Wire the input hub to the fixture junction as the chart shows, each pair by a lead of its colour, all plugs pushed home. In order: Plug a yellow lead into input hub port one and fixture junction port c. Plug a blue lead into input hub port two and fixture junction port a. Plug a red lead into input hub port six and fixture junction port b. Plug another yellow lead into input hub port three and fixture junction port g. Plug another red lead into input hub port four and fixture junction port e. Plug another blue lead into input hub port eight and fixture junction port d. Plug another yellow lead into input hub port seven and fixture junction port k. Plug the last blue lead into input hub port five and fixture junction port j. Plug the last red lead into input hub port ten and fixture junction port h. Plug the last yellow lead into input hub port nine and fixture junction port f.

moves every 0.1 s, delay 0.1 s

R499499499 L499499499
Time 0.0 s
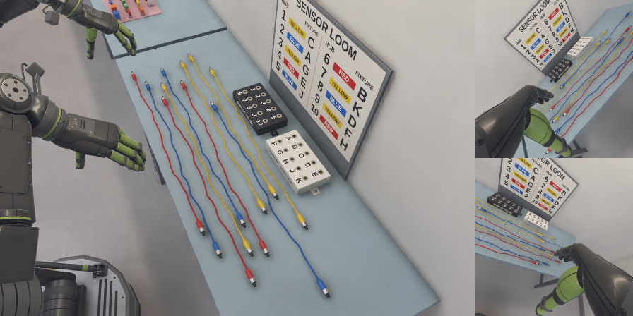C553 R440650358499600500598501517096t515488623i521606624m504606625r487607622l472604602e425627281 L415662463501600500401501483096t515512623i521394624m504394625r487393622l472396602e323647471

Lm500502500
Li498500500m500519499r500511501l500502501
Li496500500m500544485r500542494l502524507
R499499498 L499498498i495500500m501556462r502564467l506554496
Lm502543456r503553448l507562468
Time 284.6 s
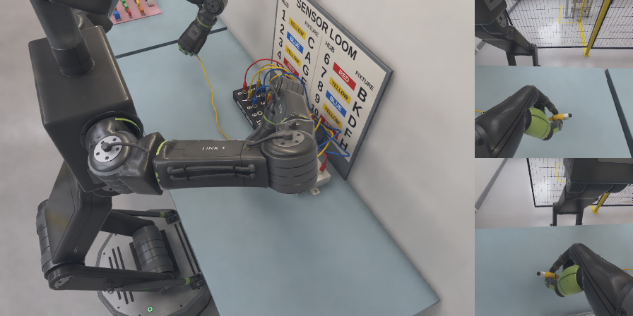C553 R521697386527587459405532506002t517534625i516559626m506544565r490542557l478541552e524625336 L462696520488586550558466574003t517466624i516442625m507455565r490457558l478459552e416626527

R509466506511512490500 L517466486501488486500e491487498
R513468506511512490500 L520468487501489485500
R517471504511512491500 L523470489501489485500
R524474502511511491500e491490483 L528473491500488485500
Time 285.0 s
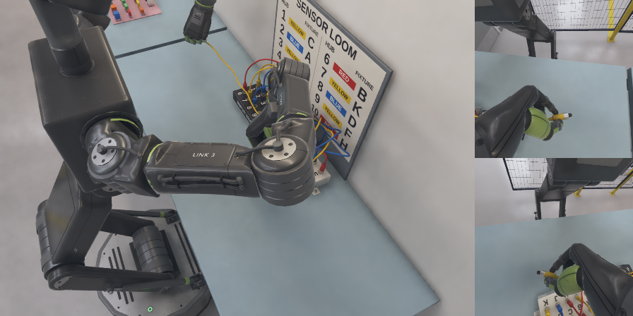C553 R526683390533589468414543529002t519534625i516559626m506544565r490542557l478541552e520619328 L470681514499587550536454581003t518466624i516442625m507455565r490457558l478459552e413621526

R531477501511511490500 L533476493500488485500
R536479500511512490500 L537479494501489485500
R539482499511512490500 L540482495501489486500t501494499i500507498e515490494
R541483499511511490500 L541484495501489486500e517490493
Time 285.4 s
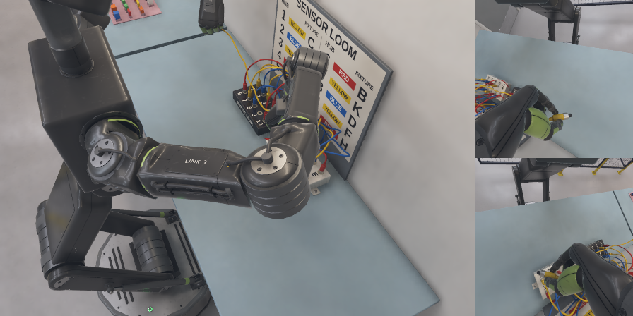C553 R541673391541588476428547551002t519534625i516559626m506544565r490542557l478541552e517617321 L486672511509586551510448585003t518466624i516442625m507455565r490457558l478459552e418617524

R540484501511511490500t500509497i501491497 L542485493501489485500t502492498i501508497e517492493
R536486505511512490500t501510497i502489497m500500499r499501499 L542486490501489484500t502491497i501510497m500500499r500500499l500499499e518493492
R528488514511511490500t501512496i502488496l500501499 L542488483501490485500t502489497i502511497e521494491
R517491524509509492500t501513496i502487495m500501498 L540491475501492488500t501488496i502512496e526492488
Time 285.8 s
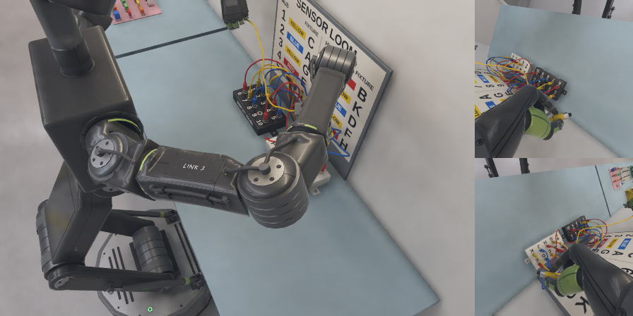C553 R559667393550585482446546570002t519535625i516559626m507544564r490542557l478541552e517617320 L506665508518582554483448584002t519466624i516442625m507455564r490457557l478459552e426613520

R505494534506506494500t501514495i502485494 L537495466500494492500t500487496i502513495m500500499r500499499e531491484
R495498543t501515495 L533499459500497495500i502514495e534492480
R486501547t500513496i502487496r500501499 L528502456i502513495e535494477
R481503549t500508498i501492498 L525503454e535495475
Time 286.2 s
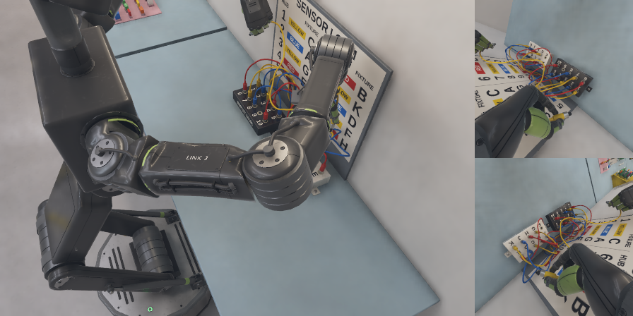C553 R560665409554583484454544577002t519535624i516558626m507545563r490543556l478542551e520614332 L522664492522580556472450582002t520466624i516442625m507455563r490457556l478458551e440610512

R476507546502500499500t499506498i501493498m500499501r501500500 L520507453t500492497i501509497r500500499e531497476
R471514541504501500500r500499501l501499501 L514514452498500497500t499495499i501505499e525500480
R470521528507501500500t499508498i501491497 L504520458495500494500t499494498i501507498r500501500
R471525514514501500500t500508498i501492497m500500501 L492525469491499490500t499492498i501509497
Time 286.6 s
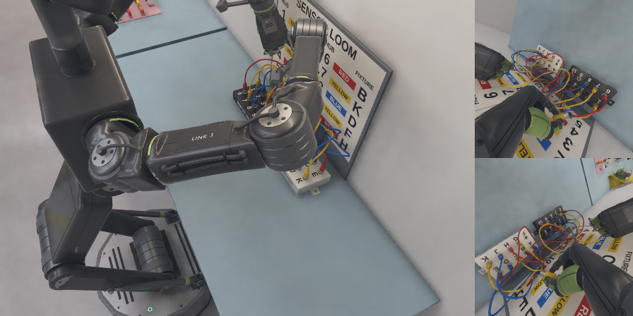C553 R550671428554583487455542579002t519534625i516558626m507545564r490542557l478541552e522613344 L530669472524580554470453583003t519466624i516442626m507455563r490457556l478458551e451609504

R475529503518501501500t500510497i501491497 L486529480488498486500t500490497i502511496
R478533498519501501500t501511496i502489496m500500499r500501499l500501499 L484532485487499485500t500489497i502512496
R484536497519502501500t500509497i501491497 L487534490487499486500t500487496i502513495r500499499e485521521
R490538498519502501500t500507498i501492497 L491537495487499487500t500489496i502511496e488526519
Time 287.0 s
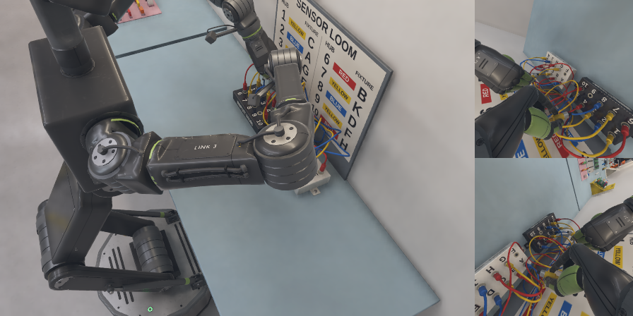C553 R540684431554584507457520588002t519535624i516558626m507545564r490543557l478542552e523622332 L526682462539582541462474589002t519466624i516442625m507455563r490457556l478458551e444616512

R493538497516501501500i501493498m500500501 L494538497489499489500t500491497i502510497
R495535497512500501500t499508498i501491497m500500501r500500501l500499501e501544481 L495535499491499491500t500489497i502511496
R498529498508500500500t499507498i501493498e500546485 L496529500494499494500t499494499i501507498
R499524498505500500500i501492497e499537492 L497524500497500496500t499495499i500506498r500501501e498518506
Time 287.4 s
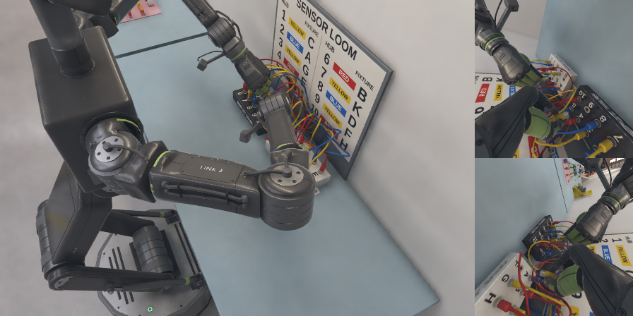C553 R537701430552582524459500591002t519534624i516559626m507545564r490543557l478542552e523641324 L524699461551581529457494590002t520466624i516442626m507455563r490457556l478458551e441632519

R499518499i501492498e499526496 L498518499m500500501l501501501e502518502
R498514499m500500501r500499500 L499514499i501505498r500501502
R499509499 L499509501m500500502
hold
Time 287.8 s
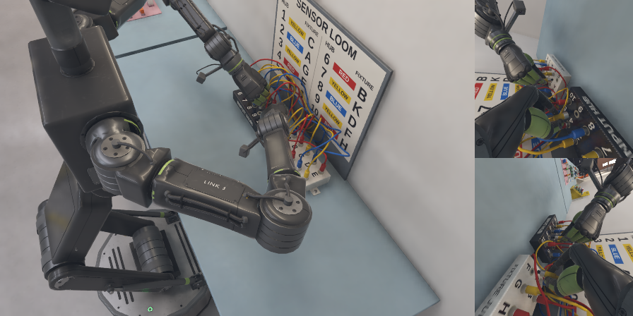C553 R537708430552581527459497591002t519534624i516559626m507544564r490542557l478541552e523649323 L524706461553580528458497590003t519467624i516442625m507455564r490458557l478459552e441638520

Lt496494498i501508498
hold
R499499500
hold
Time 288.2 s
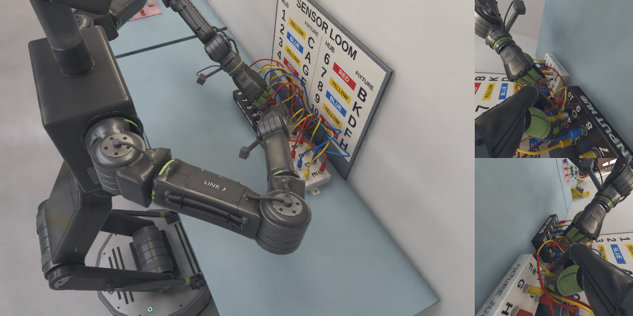C553 R537709430552581527459497591002t519534624i516559626m507544565r490542557l478541552e523649323 L524707461553580528458497591003t517467624i516442626m507455565r490458558l478459552e441638520

hold
R499499501
L499500500
hold
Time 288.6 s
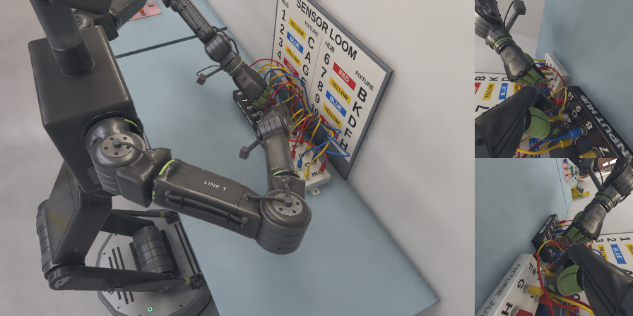C553 R537709431552581527459497591002t519534624i516559626m507544565r490542557l478541552e523649323 L524707461553580528458497590003t516467624i516443626m507455565r490458558l478459552e441638520

L499499500
hold
R498499500 L499499500499500499500
R498502500500500499500 L498500501495499498500
R497504499e499509500 L496502501491499496500
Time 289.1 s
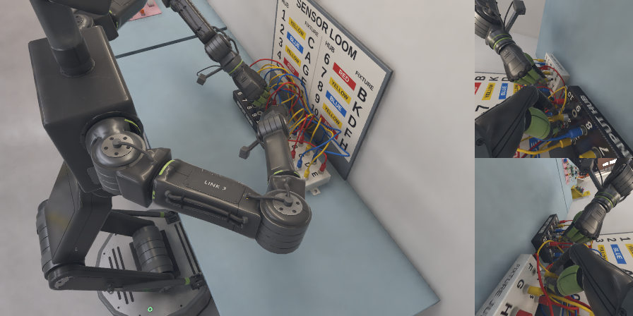C553 R537709431552581527459497591002t519534624i516559626m507544565r490542557l478541552e523649324 L524707461554580527457498590003t516467624i516443626m507455565r490458558l478459552e440640521

R497503499e499508500 L495503501490499495500
Re499506500 L495503501490499495500
R499501500 L497502500494499497500
R500502499 L499502500
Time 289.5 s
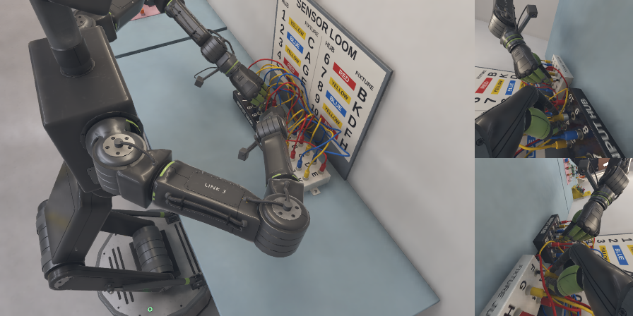C553 R537710430553581526459497591002t519534624i516559626m507544565r490542557l478541552e522652323 L523708462558580516456514589003t516467624i516443626m507455565r490458558l478459552e433648524

R500503499e499508500 L500503500
R500503499e499509501 L500503500
R501501500e499508501 L500501500
R502501501e500505503 L502500501
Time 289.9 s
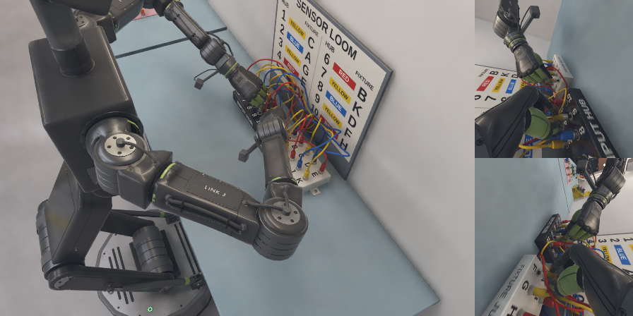C553 R537712430553581527458497591002t519534624i516559626m507544565r490542557l478541552e522655323 L523710462558580516456514589003t515467624i516443626m507455565r490458558l478459552e433649524

R502501501e500504502 L503500502
R501501501500500499500e499508501 L501500501500500499500
R497501499502500495500t500508498i501490497l501500500e495516495 L497501498502500495500
R493502497504500490500t501509497i502489496m500500499r500501499e490525490 L493502497504500490500
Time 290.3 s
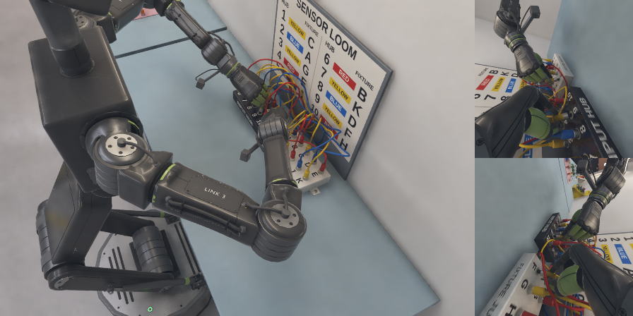C553 R538712431554580527459497591002t519534624i516559626m507544565r490542557l478541552e521659322 L524710462560579516456515589003t516467624i516443626m507455565r490458558l478459552e432651524

R491503495505500488500t501511497i502488496l501501499e486530487 L491503497506500488500t500492498
R491504495505500489500t501512496i502486495m500500498e485529488 L491503497506500489500t501491498i501509497m500500499r500500499
R495503497503500493500t498515496i502485495 L494503498503500493500t502490497i502511496l500499499
R498502498t499515495i503485494 Lt502489497i502512496m500500498r500499499
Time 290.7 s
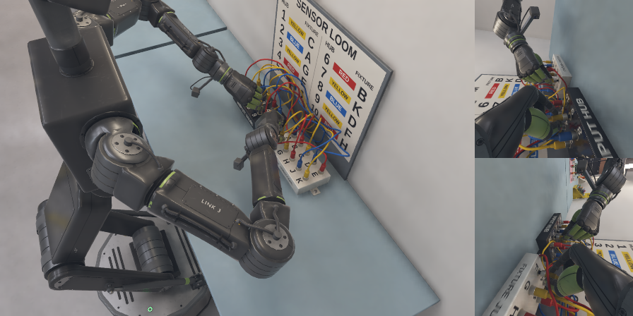C553 R535712430565568532458497591002t518534624i516558626m507545563r490543557l479542551e516670318 L522710461571567522459515590003t515467624i516442626m507455565r490458557l478459552e426663524

Rt499515495 Lt502487496i502514495
Rt499515495i503484494 Lt502486496i502515495r499499499
Rm500501500r500500499
hold
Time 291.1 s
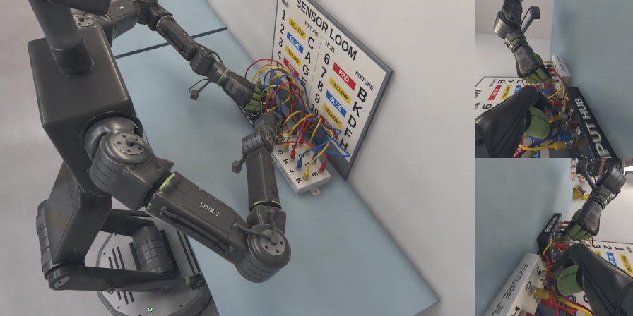C553 R535712430566567533458497591001t517535624i516559626m507545563r490543557l479542551e515670318 L522710461572566521459515590002t515466624i516443626m507455563r490457556l478458551e426663524

R500503500 L500502500502500502500i503515494
R500504500498500499500e499507503 L501504500503500503500
R500505499e498508502 L501505500
R500505498e497507500 L500506501
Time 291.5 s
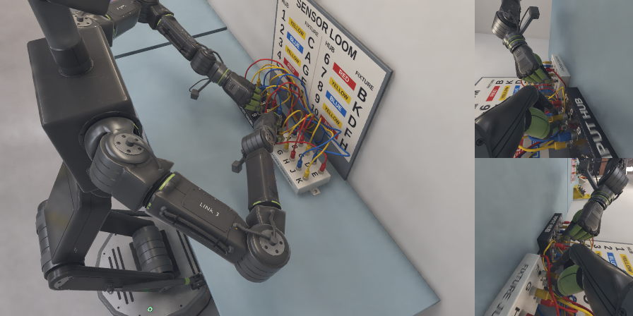C553 R535713430567567532458499591001t516536624i516559626m507545563r490543556l479542551e515672318 L522711461571567523459512590002t515466624i516443626m507455563r489457556l478458551e428662524

R500505498
hold
Lt504486496i502514495
hold
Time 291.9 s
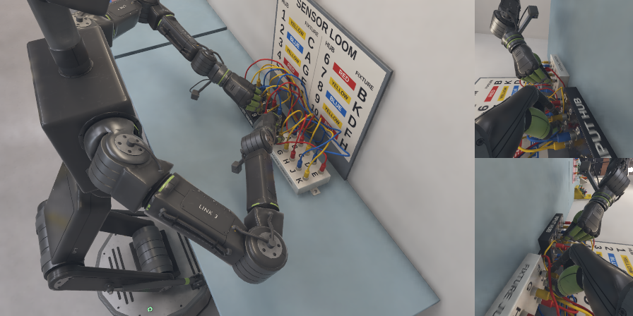C553 R535713430567567532458499591001t515536624i516559626m507545563r490543556l479542551e515673318 L522711461571567523459512590002t514466624i517443626m507455563r489457556l478458551e428662524

Rt501517494i503481493 Lt505484494i502517493
Rt503526489i505472487m500499501r499500500 Lt506475490i505526488
R501505498499501501500t503530486i506468484e498505500 L500505501500500502500t507471487i506529485
R501508497m499500500e496508499 L500508502500499503500t506470487i506530485
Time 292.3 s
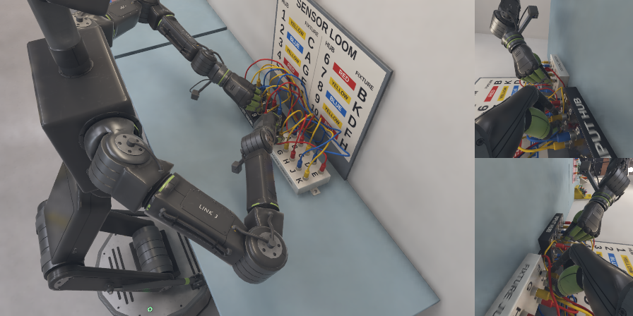C553 R535713430567567532458499591001t515536624i516559626m507545563r490543556l479542551e514673318 L522711461571567523459512590001t514466624i516443625m507455563r489457556l478458551e428661524

R502511496499500502500e495508498 L500511503499499503500t507471487
R503513496e495508498 L499513504i506530484
R504515495499501501500e495508498 L499515505
R504514496e496506498 L500513505
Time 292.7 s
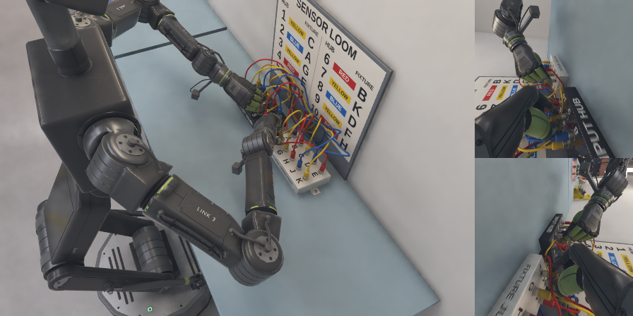C553 R535715429566567533458497590000t514537623i516559626m506545563r489543556l478542551e512676317 L522713461570568522459513590000t514464623i516443626m507455563r489457556l478458551e428662524

Lt505472487
hold
hold
R503507498 L501507504
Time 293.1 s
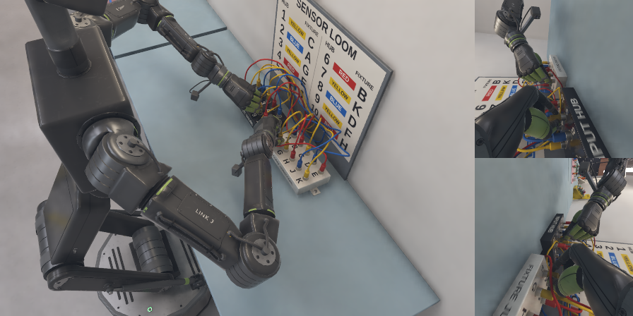C553 R535715429566567533458497591000t514538623i516560626m506545563r489543556l478542551e512677317 L521713461570568522459513590000t512463623i516442626m507455563r489457556l478458551e427662524

R501504499499501500500t505525489i506469486l499500500e497506499 L500503502500499501500t504481493i504523490
R500501500500500500500t503518493i504477490m500500502r500500502l500499501e495509499 L500500501500500500500t501494498i501508497
R499499500500500499500t501503499i501493497m500499503r501498506l500499502e496507500 L499499500t499501500i499499500
Rt501492501i499505499m500499509l502497506e497506500 L499499500t499503500i498497500
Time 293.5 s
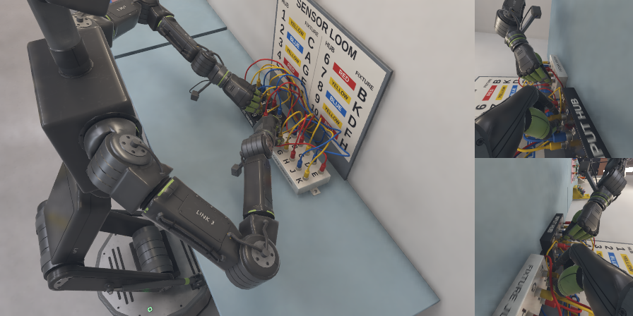C553 R535715429566567534458496591000t515537624i518560626m506545564r490543557l478541552e511679317 L521713461570568522459513590001t513464623i517441626m507455563r489457556l478458551e427662524

R498500499t499491500i497507499m500500507r500498507l501498507 L499498500t500504500i499495500
R497498499t500490500i498507499m500500503e496506500 L498497500t501508500i499493499m500502503r500502503l501502502
R497496498500500500500t500495500i499504500m500500502r500499503e496505501 L497496499500500499500t502506501i499493499m500501507r500501503l500501502
R495494498t500499500i499501500m500500502r500500502l500500501e496505499 L495493498i500497500m499500506r500502506l501502505
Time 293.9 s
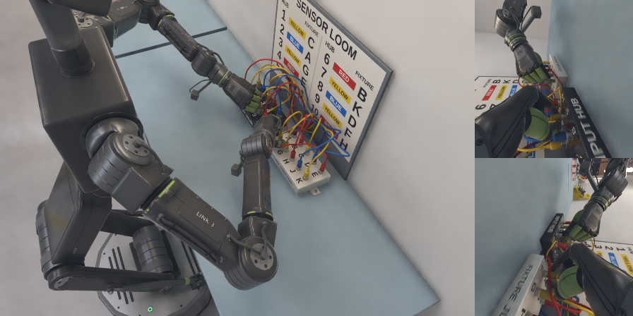C553 R535715429567567533458497591013t515528624i515566625m506544571r490540565l479539559e509682317 L521712461570568522459513590009t513470623i515435625m507456564r490458558l478459552e427662524

R493491497e497503498 L492490497t502501501m500500504r500501503l500501503
R488485494i500499500m500500502e495503496 L488485496i500502500m500500502r500500502
R483479491e494503494 L483479495m500500502r500500502l501501503
R478472489 L478471493m500500502
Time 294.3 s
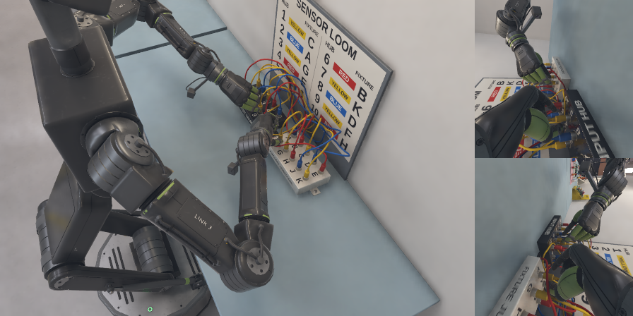C553 R531710427567567533458497591013t515528624i515567625m506544573r490540566l478539559e507683315 L517708460570568522459513590013t515473624i515433626m507457570r490459561l478461556e424659526

R475467488 L474467491m500500502
R475467488m500500501 L474467491m500500502r500500502l500500502
R477471489 L476470493m499500502
R483477491e500501500 L482477495m499500502r500500502
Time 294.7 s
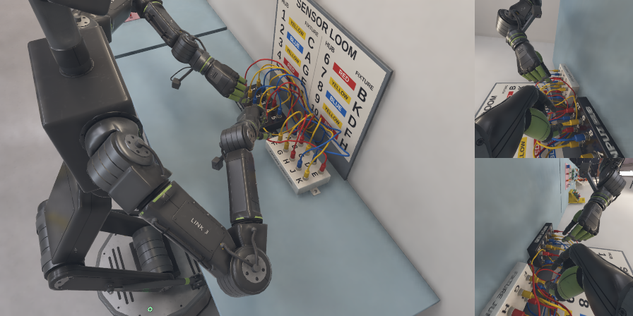C553 R521696422567566533458497591012t515528624i515566625m506544574r490540566l478539559e507680312 L506694456570568522459514590012t515473624i515434625m507457572r490459564l479461559e418652528

R488484494 L488484496r500501501
R493492497 L493491497
hold
Lm500499501
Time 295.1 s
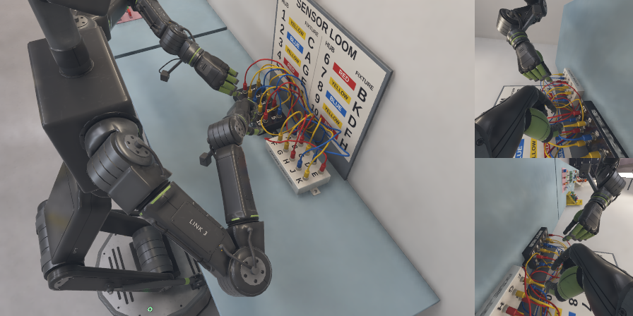C553 R517691420567567533458497591012t515528624i515566625m506544574r490540566l478539559e507680312 L502688455570568522459513590012t515473624i515434625m506457573r490460566l478461560e416650529

hold
hold
hold
hold
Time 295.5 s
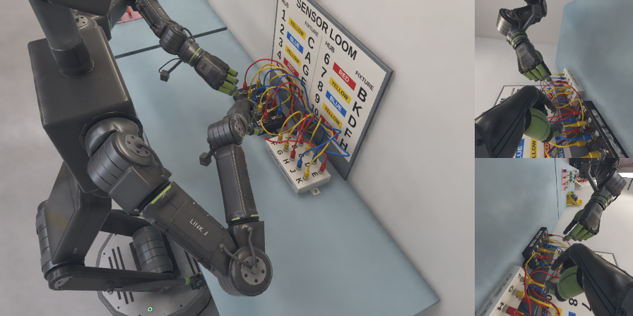C553 R517691420567567533458497591012t515528624i515566625m506544574r490540566l478539559e507680312 L502688455570568522459513590012t515473624i515434625m506456574r490460566l478461560e416650529

hold
hold
hold
hold
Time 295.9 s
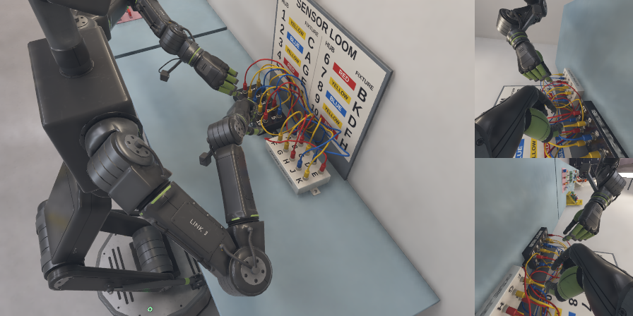C553 R517691420567567533458497591012t515528624i515566625m506544574r490540566l478539559e507680312 L502688455570568522459513590012t515473624i515434625m506456574r490460566l478461560e416650529

done
